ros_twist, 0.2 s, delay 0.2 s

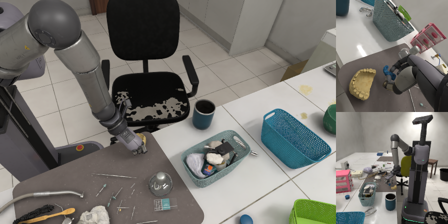R 399 -317 33, 15 9 -98, 53 -85 0, 6, tips 15 25 91, 15 49 92, 5 38 53, -8 36 47. Camera 356 -743 703, 21 63 -74, 96 -27 4

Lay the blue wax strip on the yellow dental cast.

twist: {linear: {x: 0.019, y: 0.103, z: 0.006}, angular: {x: 0.00, y: -0.01, z: -0.65}}
gripper: {position: 0.000}
thumb: {thumb_x: 0.000, thumb_y: 0.000, thumb_z: 0.000}
index: {index_x: 0.000, index_y: 0.000, index_z: 0.000}
middle: {middle_x: 0.000, middle_y: 0.000, middle_z: 0.000}
ring: {ring_x: 0.000, ring_y: 0.000, ring_z: 0.000}
